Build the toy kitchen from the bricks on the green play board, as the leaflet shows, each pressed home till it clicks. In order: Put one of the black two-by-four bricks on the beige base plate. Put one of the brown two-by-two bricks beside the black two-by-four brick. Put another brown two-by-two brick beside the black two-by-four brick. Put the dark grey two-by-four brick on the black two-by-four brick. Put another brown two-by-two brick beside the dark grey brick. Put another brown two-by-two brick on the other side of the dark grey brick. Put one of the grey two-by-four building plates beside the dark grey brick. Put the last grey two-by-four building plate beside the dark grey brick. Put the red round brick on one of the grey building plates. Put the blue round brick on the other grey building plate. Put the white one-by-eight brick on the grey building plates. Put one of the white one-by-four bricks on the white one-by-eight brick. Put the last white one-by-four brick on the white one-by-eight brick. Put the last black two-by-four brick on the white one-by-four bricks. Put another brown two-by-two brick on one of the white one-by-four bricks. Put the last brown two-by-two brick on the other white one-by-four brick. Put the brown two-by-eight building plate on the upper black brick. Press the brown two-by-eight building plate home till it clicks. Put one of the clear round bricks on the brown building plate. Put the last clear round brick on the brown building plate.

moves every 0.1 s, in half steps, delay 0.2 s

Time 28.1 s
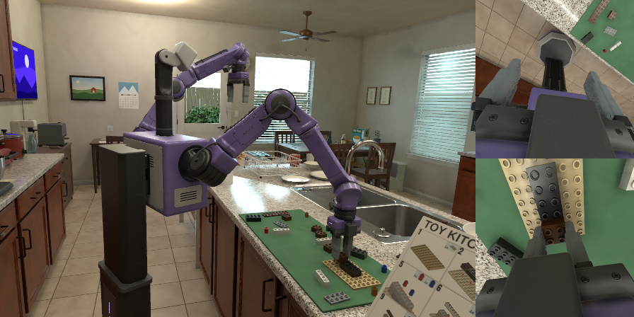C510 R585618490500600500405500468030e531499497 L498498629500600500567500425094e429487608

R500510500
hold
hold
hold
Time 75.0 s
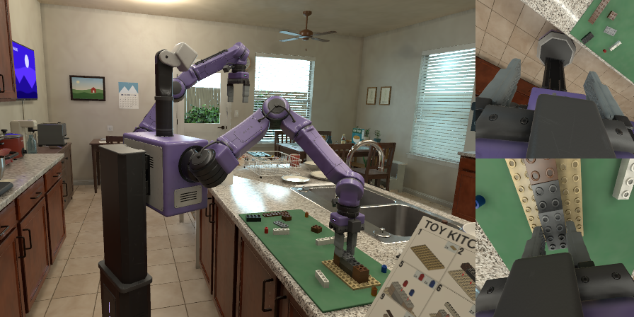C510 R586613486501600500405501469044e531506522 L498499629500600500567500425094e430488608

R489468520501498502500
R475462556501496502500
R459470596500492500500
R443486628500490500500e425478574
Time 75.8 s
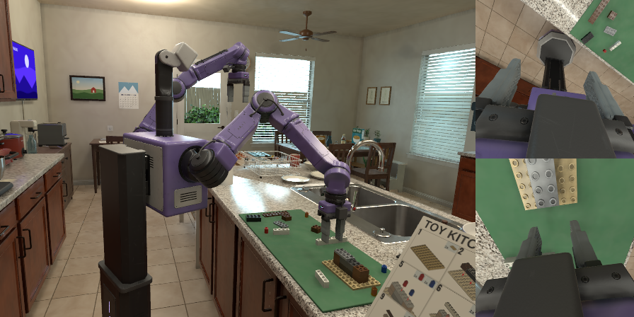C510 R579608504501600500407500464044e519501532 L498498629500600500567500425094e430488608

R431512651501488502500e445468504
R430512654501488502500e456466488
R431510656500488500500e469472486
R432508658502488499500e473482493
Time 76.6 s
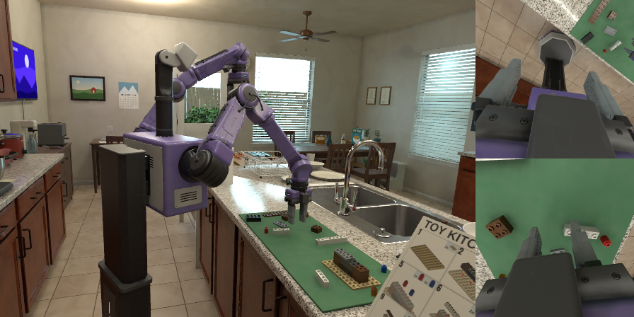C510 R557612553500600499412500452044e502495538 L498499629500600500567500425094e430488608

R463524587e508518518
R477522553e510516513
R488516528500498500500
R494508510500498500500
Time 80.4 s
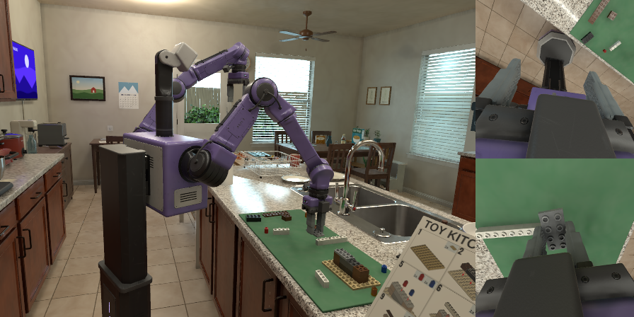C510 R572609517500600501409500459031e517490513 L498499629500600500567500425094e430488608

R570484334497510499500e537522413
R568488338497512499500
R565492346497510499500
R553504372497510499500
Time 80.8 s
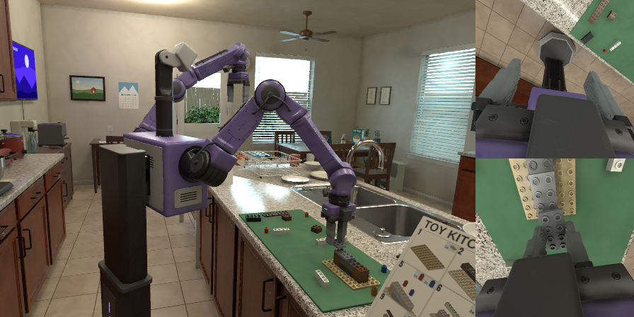C510 R583607492500600501407500463031e523492500 L498499629500600500567500425094e430488608

R540516405
R524518442
R512514472
hold
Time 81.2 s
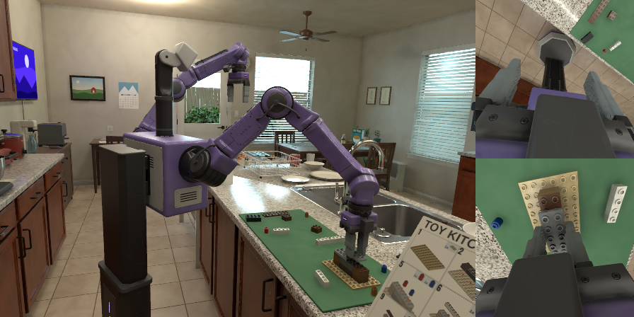C510 R591609472500600500405500468031e529499488 L498498629500600500567500425094e430488608

hold
hold
hold
R500508500
R501516502
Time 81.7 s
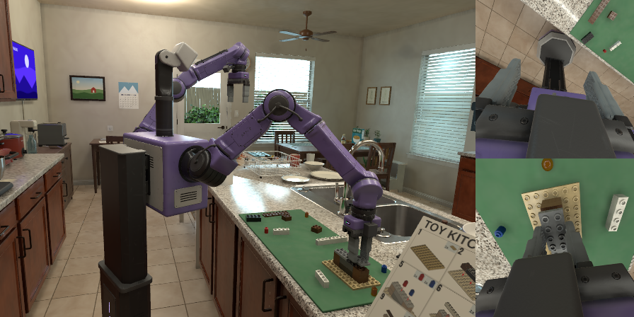C510 R591609471500600500405500468031e530499488 L498498629500600500567500425094e430488608

R499516503
hold
R498506501
R498504501
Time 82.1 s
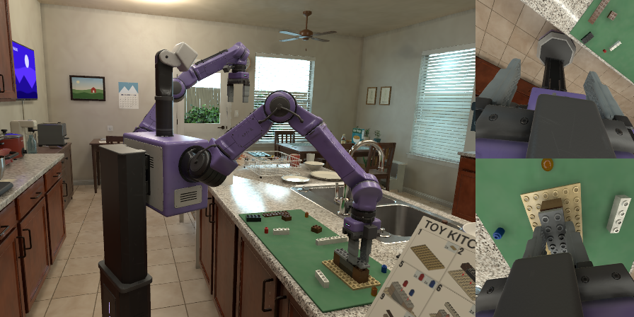C510 R592611471500600500405500468031e531500488 L498499629500600500567500425094e430488608

R498506501
R500508500
hold
hold
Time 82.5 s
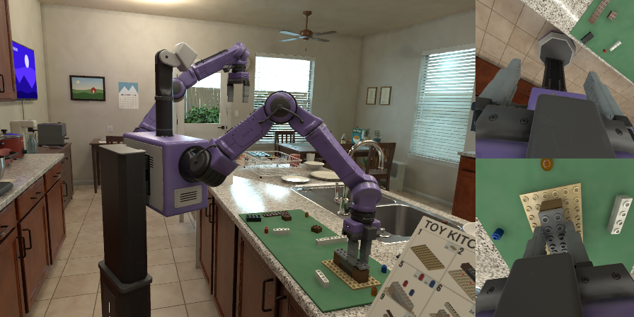C510 R591612471500600500405500468031e531501488 L498498629500600500567500425094e430488608

R500504500
hold
hold
R500512500
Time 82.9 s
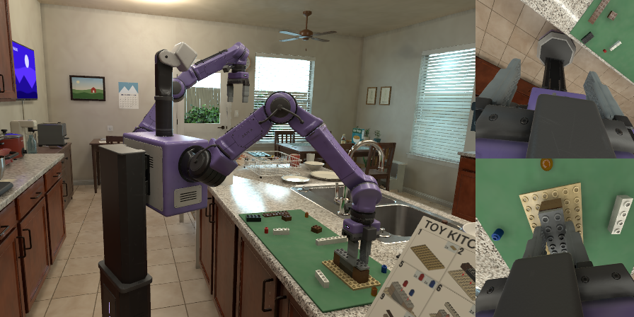C510 R591612471500600500405500469031e531501488 L498498629500600500567500425094e430488608

R500520500
R500528500
R500534500
R500534500501500502500
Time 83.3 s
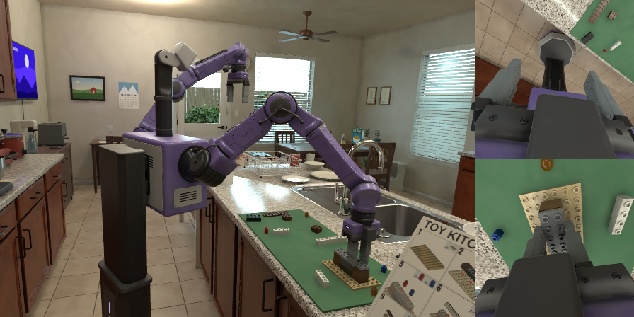C510 R591613471501600499405500468031e532501488 L498498629501600500567499425094e430488608

R500528500
R500516500
R500504500
R500502500
hold
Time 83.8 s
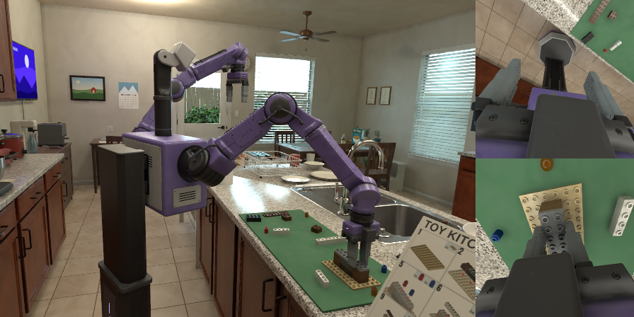C510 R591613471501600499405501468031e532502487 L497498629501600500567499425094e430488608

hold
hold
R500500500500500500500
hold
hold
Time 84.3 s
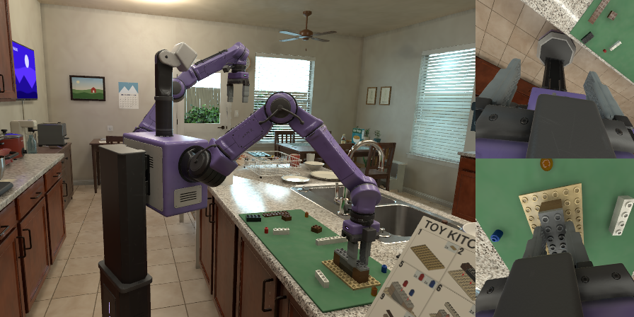C510 R591613471501600499405501469031e532501488 L498498629500600500567500425094e430488608

hold
R500500500
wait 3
R500500500500500500511
hold
hold
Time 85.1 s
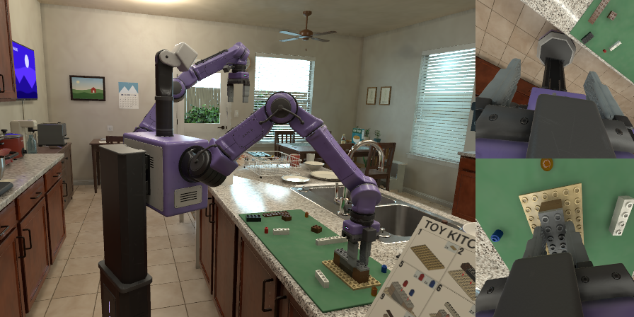C510 R591613471501600499405501468031e531501488 L498499629500600500567500425094e430488608

R496486505501500502500
R489466513501498502500
R469458541501492502500
R440466579500486500500
R414482615500480500500
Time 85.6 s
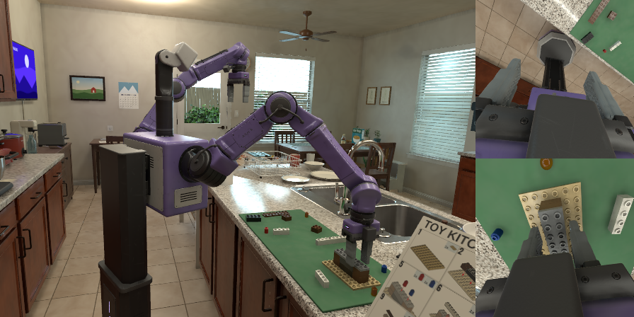C510 R591611472500600500405500468042e529499489 L498499629500600500567500425094e430488608

R399496633500476500500
R393504641500474500500
R391510642501474502500
R391512642501474502500
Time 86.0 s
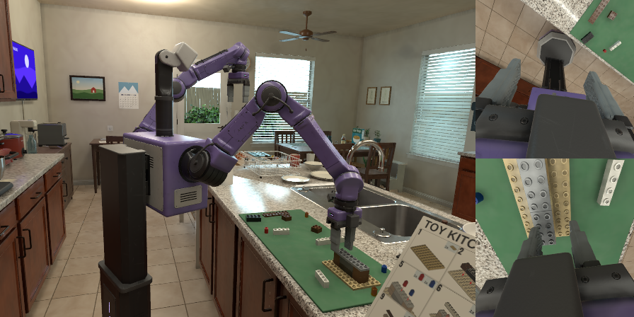C510 R579608489501600500409501459042e521491498 L498499629500600500567500425094e430488608

R391512642501474502500
R390512645501472502500e446480562
R390512645501472502500e446484562
R390512645501472502500e446490562
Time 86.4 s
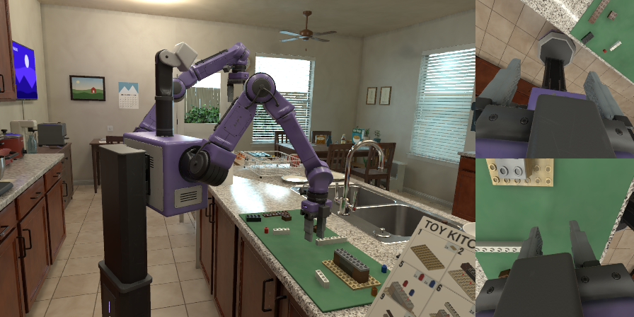C510 R565609508500600500415500448042e514487506 L498499629500600500567500425094e430488608

R390512645501474502500e445494564
R394514640501474502500
R397514634501476502500
R413518613503478501500
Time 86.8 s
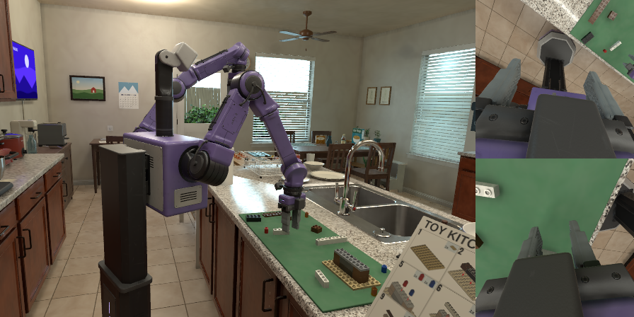C510 R548611530500600499423500436042e505485517 L498499629500600500567500425094e430488608

R431526589503482501500
R455526558
hold
hold
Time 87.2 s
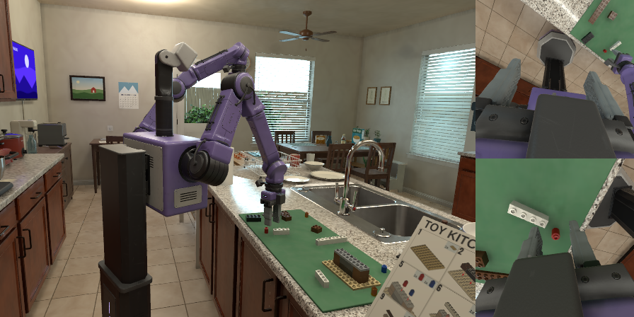C510 R534614548501600499432500427042e498486526 L498499629500600500567500425094e430488608

hold
hold
hold
hold
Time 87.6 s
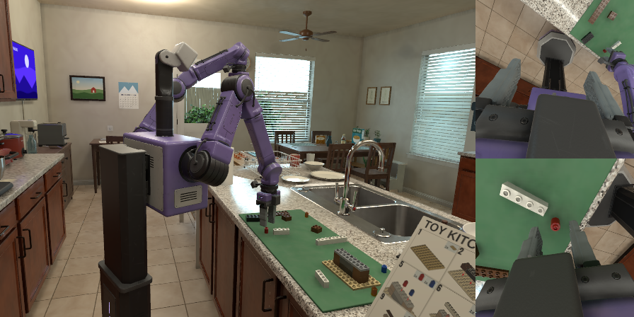C510 R531616552500600500433500426042e498487529 L498499629500600500567500425094e430488608

R498502501500500500486
R498512501
R497524502
R497534502
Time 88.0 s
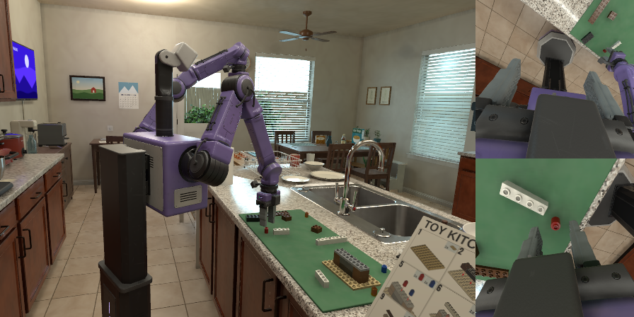C510 R531616552500600500433500426029e498487529 L498499629500600500567500425094e430488608

R497540502
R498532501
hold
hold
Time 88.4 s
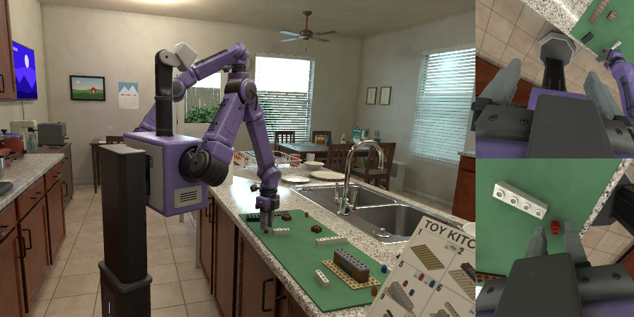C510 R531622552500600500433500426028e502490532 L498499629500600500567500425094e430488608

hold
hold
hold
R500500500500500500472
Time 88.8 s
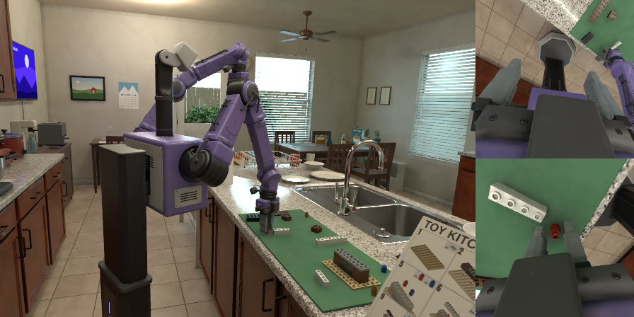C510 R531623552500600500433500426028e503491533 L498498629500600500567500425094e430488608

hold
hold
hold
R499496498
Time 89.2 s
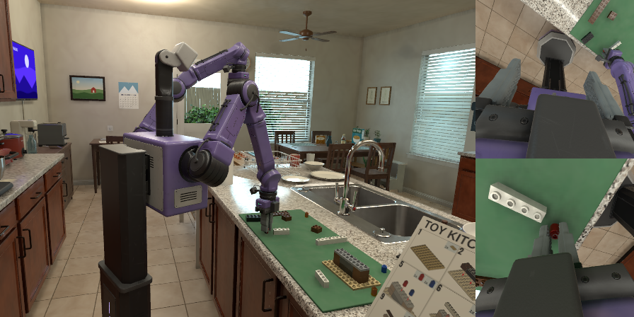C510 R531623552500600500433500426014e503491532 L498499629500600500567500425094e430488608

R502476496
R509452488
R531438459500508500500
R558438425500516500500
R580452395500522500500
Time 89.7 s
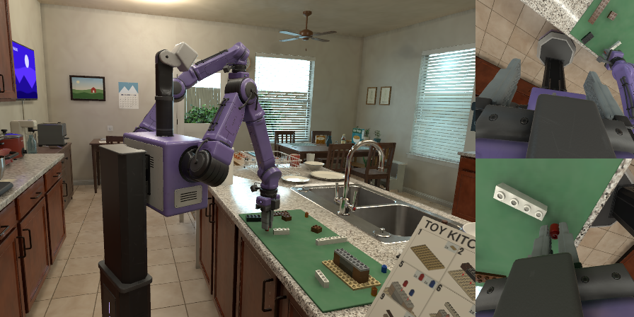C510 R532617551500600500433500426014e500488529 L498499629500600500567500425094e430488608

R593468378498526501500
R600478370498526501500
R601484367498528501500
R603484366497528499500
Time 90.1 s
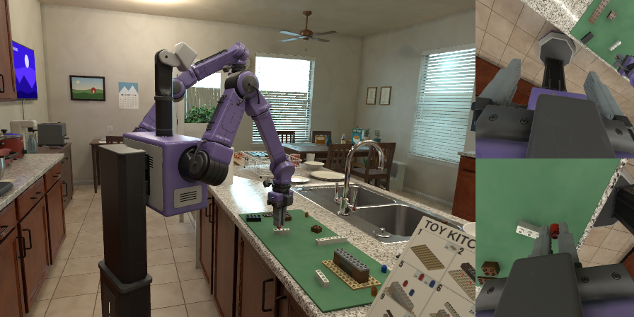C510 R543611537500600501425500433014e502485520 L498498629500600500567500425094e430488608

R600486365497528499500
R601486363497526499500e550514439
R602486362499526498500
R603486363499528498500
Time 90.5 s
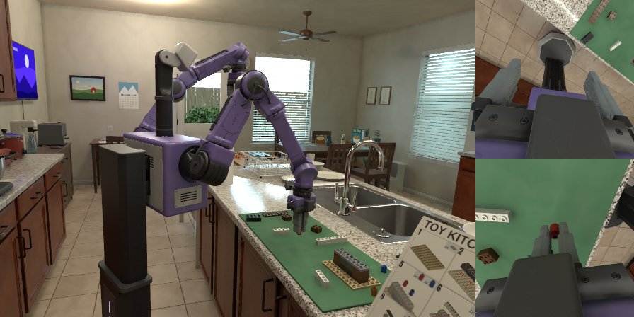C510 R559609517499600501417500445014e509485511 L498499629500600500567500425094e430488608

R603486363497528499500
R597486369497526499500
R592490379497524499500
R573502402497520499500
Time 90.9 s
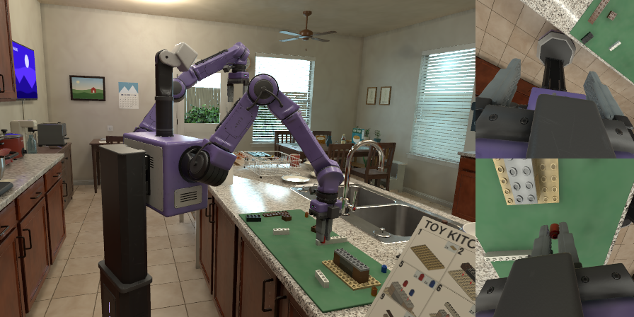C510 R574606496499600501410500457014e517488501 L498498629500600500567500425094e430488608

R555512428499516498500
R532514456
R517510478499506498500
hold
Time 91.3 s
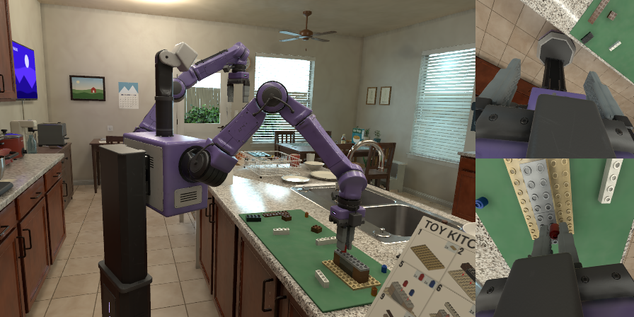C510 R585607482499600501406500467014e525494495 L498498629500600500567500425094e430488608

hold
hold
hold
R500502500
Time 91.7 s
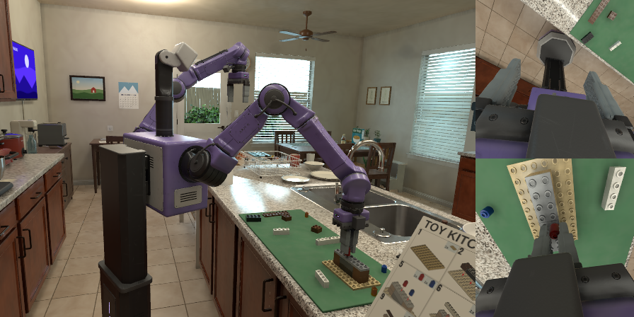C510 R586608480500600500405500469014e526495493 L498499629500600500567500425094e430488608

R500504500
R500506500
R500506500
R500510500
R500514500
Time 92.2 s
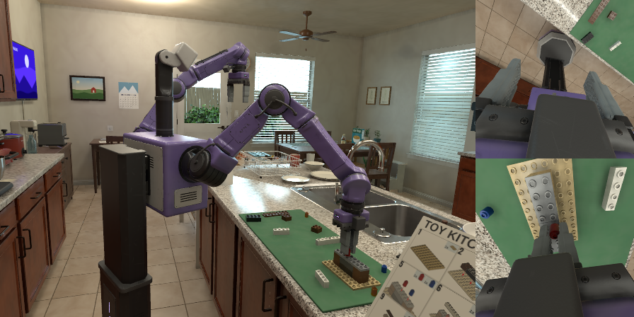C510 R586608480500600500405500469014e527496493 L498499629500600500567500425094e430488608

hold
R500510500
hold
R500504500
